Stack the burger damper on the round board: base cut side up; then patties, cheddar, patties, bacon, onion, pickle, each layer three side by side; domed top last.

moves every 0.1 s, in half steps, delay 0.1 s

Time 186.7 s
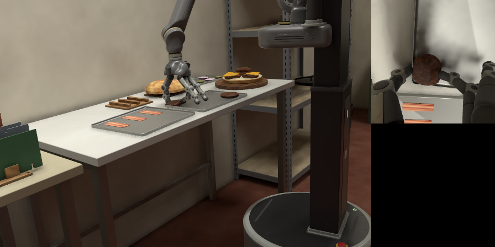C517 R484600669501600499581498442070t500436676i530620662m500529671r470618662e533448691

Rt500508499i500505496m500516503
Rt500509498m500506501r500501499
Rm500498500
hold
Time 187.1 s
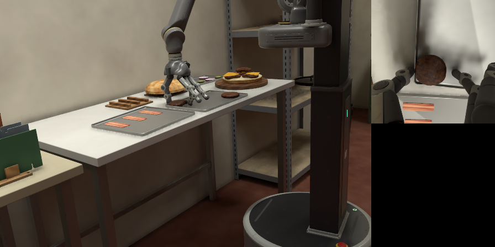C517 R484600669501600499581498442091t500443676i530624658m500557678r470625657e533448691

Ri500502498
hold
R503498499
R503496499t500501500
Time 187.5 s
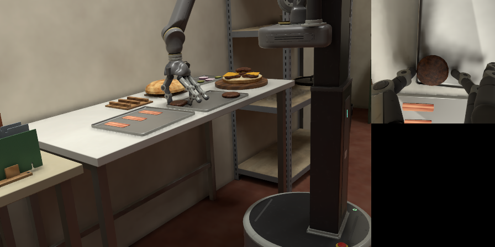C517 R484600669501600499581498442085t500446675i530623659m500555678r470625657e533448691

R503494499t500501501
R501494498502500501500t500500501
R501494498
R501494498t500497501
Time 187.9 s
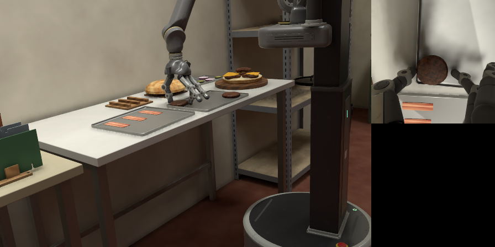C517 R485599668501600499581499442085t500447675i530623659m500555678r470625657e533447691

R502494501501500503500
R502496501
hold
hold
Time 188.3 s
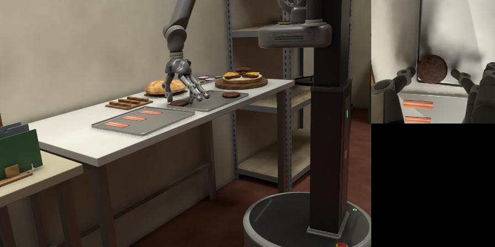C517 R485598668500600500581500442088t500444676i530623659m500555678r470625657e534446690

hold
R498498492498500496500
R497496485497500494500
R505496487499500495500
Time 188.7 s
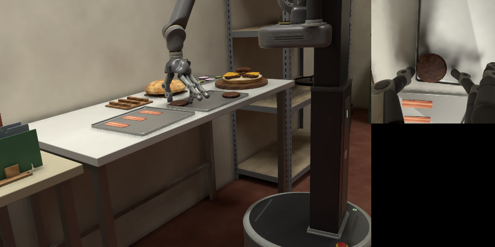C517 R485598667501600499581498442088t500444676i530623659m500555678r470625657e534446690

R516498488
R521500487
R520504489
R519506490
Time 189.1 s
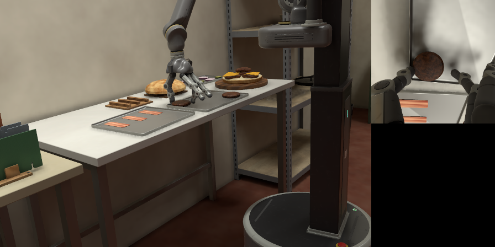C517 R488597664503600499581497442088t500443676i530623659m500555678r470625657e534446690

R521506491498500499500
R522504490
R519502490
R512502495
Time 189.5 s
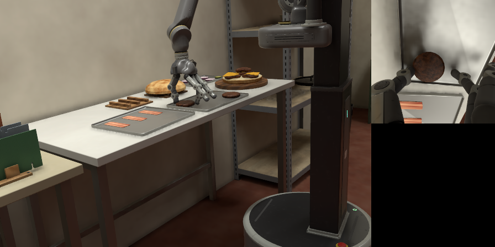C517 R493598662503600498581496442088t500443676i530623659m500555678r470625657e535445688

hold
hold
R500504504502498501500
R502506508502496504500
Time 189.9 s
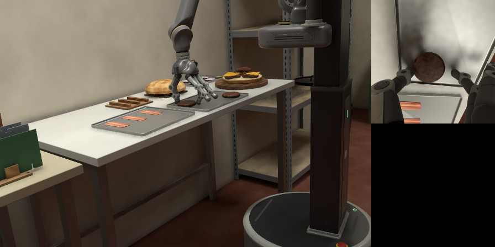C517 R494599662503600498581496442088t500443676i530623659m500555678r470625657e535444688

R501506510502494504500
R501508510502496504500
hold
Rt500500499
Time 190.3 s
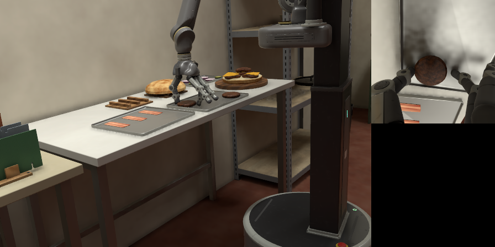C517 R494600664500600500583500445088t500443676i530623659m500555678r470625657e535444686

R500502500
Rt500505500i500502498m500495500
hold
Rt500506500
Rt500505500m500495500
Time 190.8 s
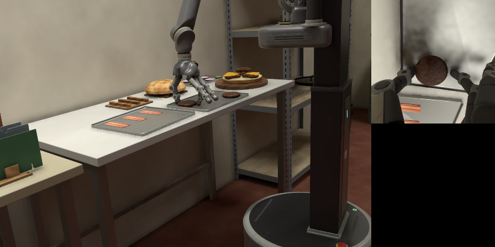C517 R494600664500600500583500445083t500446676i530622659m500552678r470625657e535444686

Rt500505500m500495500
Rt500505498m500495500
Rt500505496m500495498
Rt500506493m500495497
Rt500506493m500493493
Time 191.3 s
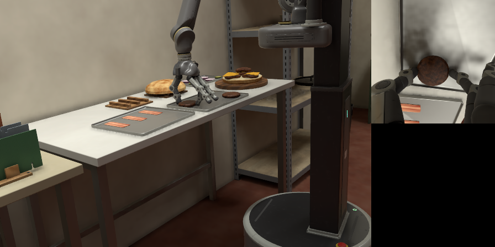C517 R494600664500600500583500444073t500452674i530622659m500548677r470625657e535444686

Rt500506492m500493492
Rt500506493m500493493
Rm500493493
Rm500493493
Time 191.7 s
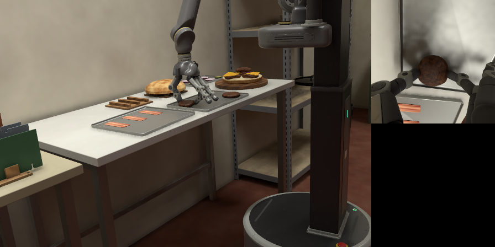C517 R494600664500600500583500444062t500457666i530622659m500542669r470625657e535444686

Rt500503498m500494493
Rt500503497m500494495
Rt500503496m500494497
Rt500504496m500494498
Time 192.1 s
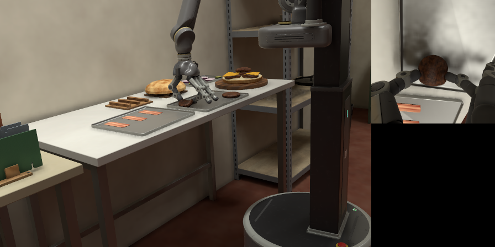C517 R494600664500600500583500445054t500460662i530622659m500537661r470625657e535444686

Rt500504498m500494499
Rt500505499
Rm500495500
Rt500504500m500499500
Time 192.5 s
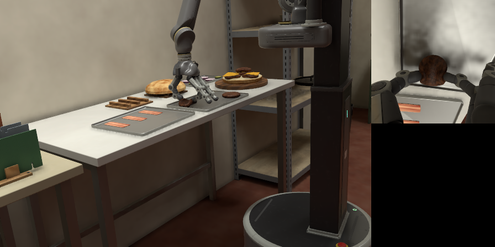C517 R494600664500600500583500445047t500463658i530622659m500533660r470625657e535444686

Rt500499501
Rt500502500i500501499m500494498r500498502
Rt500505499i500498502m500489496r500494505
Rt500508498i500494505m500486495r500493506
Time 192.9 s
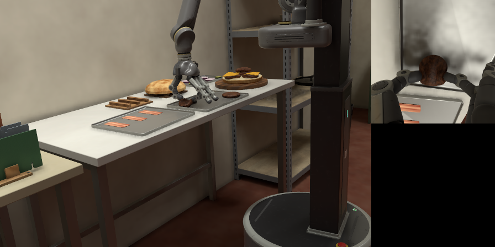C517 R494600664500600500583500444047t500463658i530622660m500533660r470624657e535444686

Rt500507497i500492506r500492506
Rt500509497i500492506m500490497r500492506
Ri500494504m500492499r500492506
Rt500507499i500498501m500493499r500492505
